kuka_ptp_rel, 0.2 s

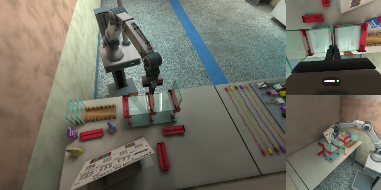R joints -13 34 -2 70 -3 68 25, 678 113 1171, 16 -4 -99, -22 -98 1, 4. Torso joints 594. Base. Camera 1059 -78 1825, -50 17 -85, 35 94 -1

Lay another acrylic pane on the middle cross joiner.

PTP_REL {A1 0.00, A2 0.16, A3 -0.01, A4 0.54, A5 0.00, A6 -0.69, A7 0.04}
GRIP(0.0)
